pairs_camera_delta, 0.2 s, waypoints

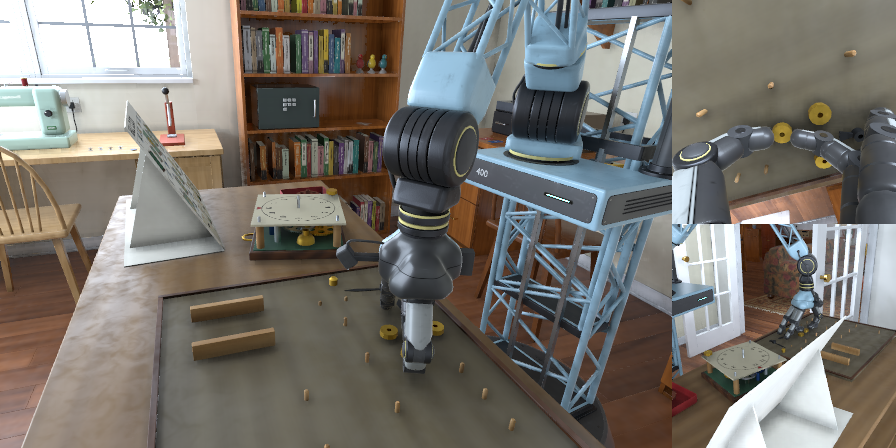R 101 170 582, -2 93 38, 9 -37 92, 18, tips 0 -24 158, 30 110 168, 0 18 160, -30 109 169. Base. Camera 396, 2 -93 -38

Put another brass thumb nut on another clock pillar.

position x=+0 y=-9 z=-3 grip=-15 thumb thumb_x=+0 thumb_y=+6 thumb_z=-3 index index_x=+0 index_y=+1 index_z=+0 middle middle_x=+0 middle_y=-9 middle_z=-4 ring ring_x=+0 ring_y=-6 ring_z=+3 | base forward=+0 left=+0 turn_left=+0.0
